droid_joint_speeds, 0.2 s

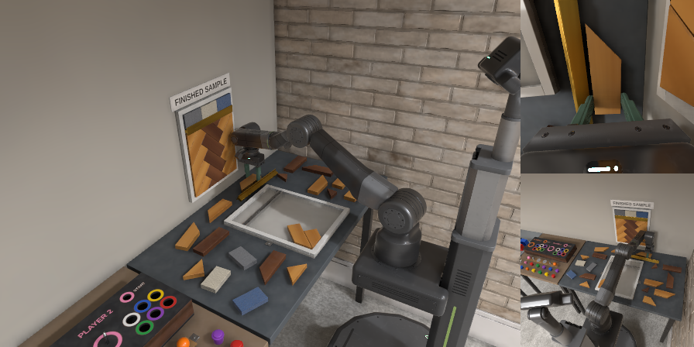R joints 10 72 28 0 79 -99, 778 -193 25, 0 0 -100, 100 -2 0, 49. Torso joints 407. Base. Camera -152 1126 946, 49 -72 -49, -84 -54 -5

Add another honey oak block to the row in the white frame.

[0.00, 0.00, 0.00, 0.00, 0.00, 0.00, 0.61, 0.000, 0.000, 0.000, 0.00]
